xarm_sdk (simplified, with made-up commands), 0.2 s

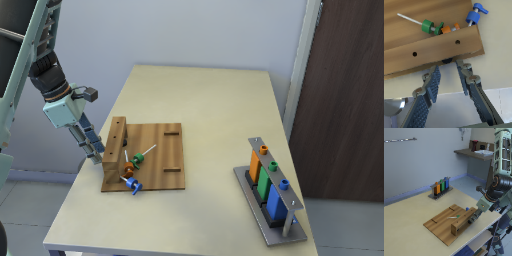R 381 369 69, 26 -22 -94, -65 -76 0, 33. Base. Camera 84 -286 623, 58 58 -57, 72 -70 2
arm.set_servo_cartesian([381.2, 368.8, 69.1, 180.0, -19.8, -40.6])
arm.set_gripper_position(206)
base.move(0.0, 0.0, 0.0)

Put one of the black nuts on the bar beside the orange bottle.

arm.set_servo_cartesian([381.8, 368.4, 67.0, 180.0, -19.8, -40.7])
base.move(-0.2, 0.0, 0.0)
